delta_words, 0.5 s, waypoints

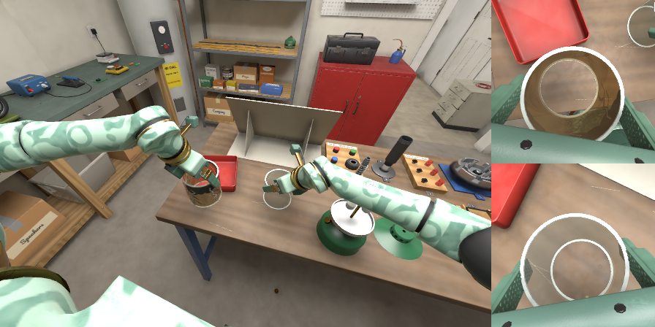R 116 506 422, -32 78 53, 86 0 51, 102. L -128 399 362, 21 93 31, 82 0 -57, 103. Base. Head 21 45. Camera 1451, 0 70 71, 100 0 0

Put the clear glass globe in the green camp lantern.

R up 11 close 10 L up 1 close 10 B500500500
